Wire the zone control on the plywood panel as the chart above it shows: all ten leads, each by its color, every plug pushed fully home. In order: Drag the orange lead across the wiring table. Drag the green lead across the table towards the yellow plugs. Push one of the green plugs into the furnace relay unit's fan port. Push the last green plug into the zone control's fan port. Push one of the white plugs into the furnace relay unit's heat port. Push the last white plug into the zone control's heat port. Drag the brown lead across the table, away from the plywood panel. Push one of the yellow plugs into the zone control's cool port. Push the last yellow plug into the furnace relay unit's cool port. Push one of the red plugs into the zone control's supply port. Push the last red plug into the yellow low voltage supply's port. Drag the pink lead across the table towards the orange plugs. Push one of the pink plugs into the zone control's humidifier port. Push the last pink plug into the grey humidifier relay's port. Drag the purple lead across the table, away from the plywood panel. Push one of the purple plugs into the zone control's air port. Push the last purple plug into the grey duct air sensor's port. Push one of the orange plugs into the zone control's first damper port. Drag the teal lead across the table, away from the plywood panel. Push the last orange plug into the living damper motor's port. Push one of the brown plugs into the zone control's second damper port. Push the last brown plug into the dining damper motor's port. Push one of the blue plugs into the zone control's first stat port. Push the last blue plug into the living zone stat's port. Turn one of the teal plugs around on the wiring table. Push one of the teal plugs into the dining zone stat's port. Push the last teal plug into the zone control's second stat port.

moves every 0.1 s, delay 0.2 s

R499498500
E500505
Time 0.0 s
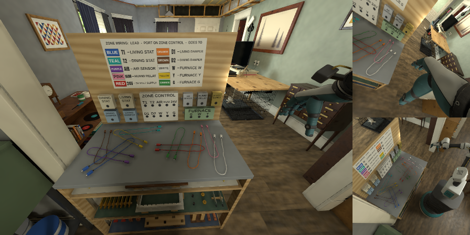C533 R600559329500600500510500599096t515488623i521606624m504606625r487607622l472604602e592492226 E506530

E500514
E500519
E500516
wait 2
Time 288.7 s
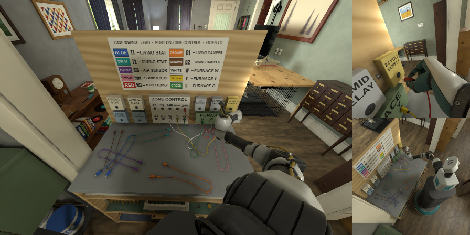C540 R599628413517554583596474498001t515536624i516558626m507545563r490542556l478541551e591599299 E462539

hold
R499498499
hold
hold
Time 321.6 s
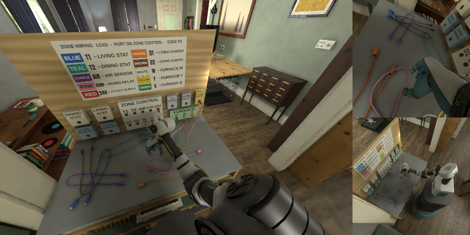C540 R472662355515598484402517511028t515515624i515573625m506544574r490540566l479539559e523630295 E462539

R531500507513515492500t501510498i502484497m500500498r500500498l500501499
R532501506513515492500t500503500i500497500m500500499r500500501l500500501
R532501506513515492500t501516497i501488497m500500498r500500499l500500499
R532500505513515492500t499499501i498507501m500500501r500500501l500500501
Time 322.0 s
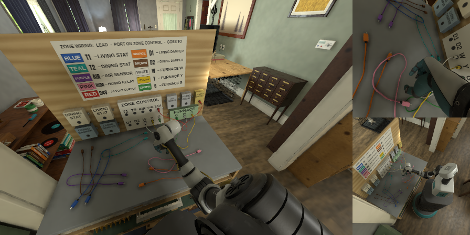C540 R484661358523597496409523534014t516524623i517563624m506544573r490540565l478539559e530634289 E462539

R532500505513515492500
R533500504513515492500
R534501504513515492500i500503501
R535501504513514493500
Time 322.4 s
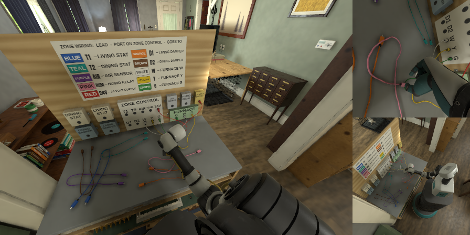C540 R497662361533594507420524555015t515526624i515568625m506544574r490540566l478539560e536636282 E462539

R535501503514514493500
R535501503515514493500
R534501503515514493500
R535502504515513493500
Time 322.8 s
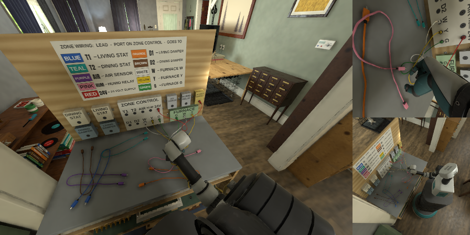C540 R510662363544589515435520573017t515524624i515570626m506544574r490540566l478539560e544638276 E462539

R535503504515513492500
R532506504514512493500
R527507504513510494500
R521507503511508495500
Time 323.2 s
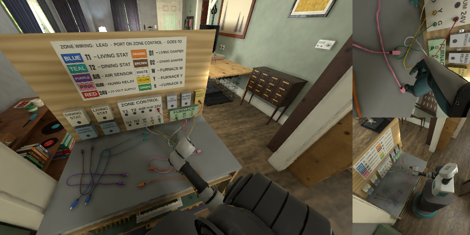C540 R524663365555580523450509586017t515524624i515570626m506544574r490540566l478539560e551638269 E462539

R515505502508505496500
R508503501505503497500
hold
hold
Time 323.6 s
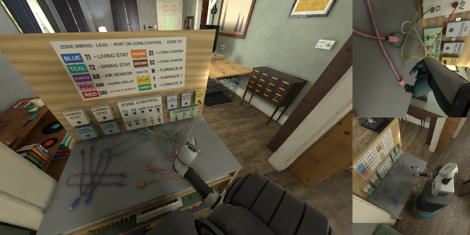C540 R533666366562574527459501591017t515524624i515570626m506544574r490540566l478539560e555637265 E462539

hold
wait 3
R498499500
hold
hold
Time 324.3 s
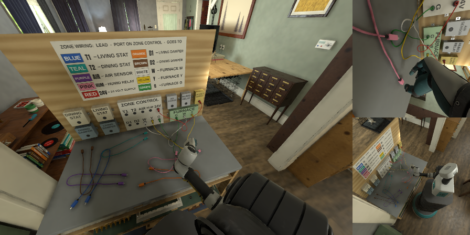C540 R533666366563573528459500591017t515524624i515570626m506544574r490540566l478539560e556637265 E462539

R499499500
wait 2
R504503502
R508508503
R512512504499500500500
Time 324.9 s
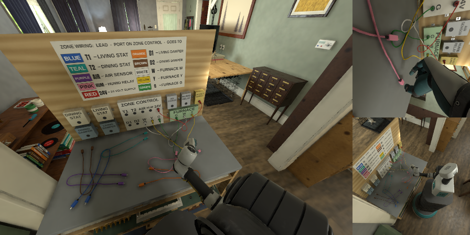C540 R533666366563573528459500591017t515524624i515570626m506544574r490540566l478539560e555637265 E462539

R512512505
R510512504
R507512503
R504510502
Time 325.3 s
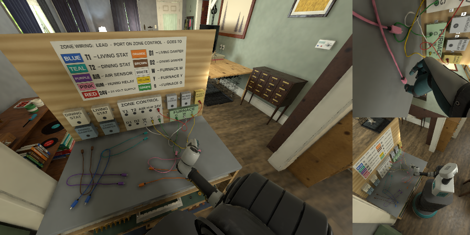C540 R537671368562573527459501591017t515524624i515570626m506544574r490540566l478539560e559636266 E462539

R501507501
R500504500
R499502499
hold
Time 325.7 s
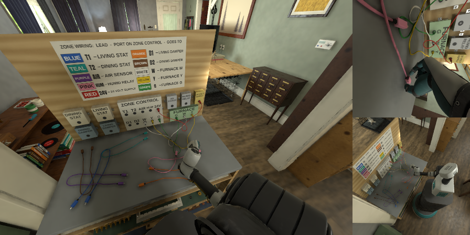C540 R539675369562573527459501591017t515524624i515570626m506544574r490540566l478539560e560635267 E462539

R499501500
hold
hold
Rt501500500
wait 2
Rt501505500i500495500
hold
Rt501505500i501494500
Rt501505500i501493500
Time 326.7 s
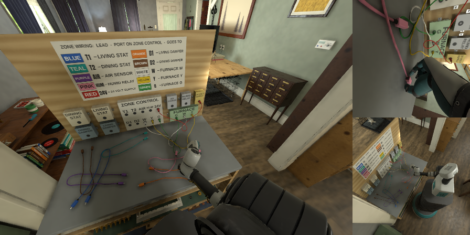C540 R539675369562573528459500591017t514525624i515569626m507544574r490540566l478539560e560635267 E462539

Rt501505500i501493500
Rt500505500i501492499
Rt500505500i501490499
Rt500505500i501491499
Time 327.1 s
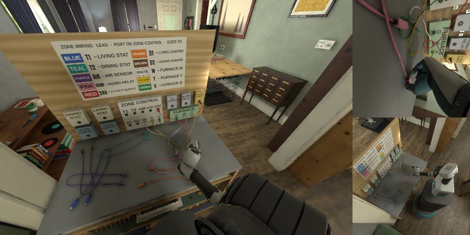C540 R539675369562573528459500591009t515531625i515565627m507544574r490540566l478539560e560635267 E462539

Rt500505500i501491499
Rt500503499i501492498
Rt501510496i502485495m500500498r500500498l501500498
Rt502517493i504478491m500500497r500500497
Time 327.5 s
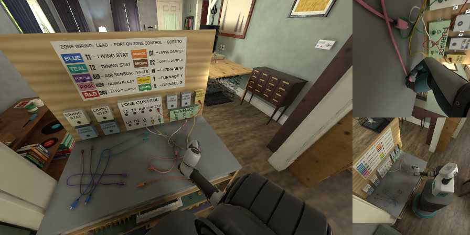C540 R539675370562573528459500591002t515535625i515560627m506544574r490540566l478539560e560635267 E462539

R499497498t502520492i504477490m500500497r500500497l501500497
R498489498m500500497r500500497
R493479500499499500500t502520493m500500497r500500497l501500498
R487470504499496500500t505519493i498479491m500500497r500500497l501501498
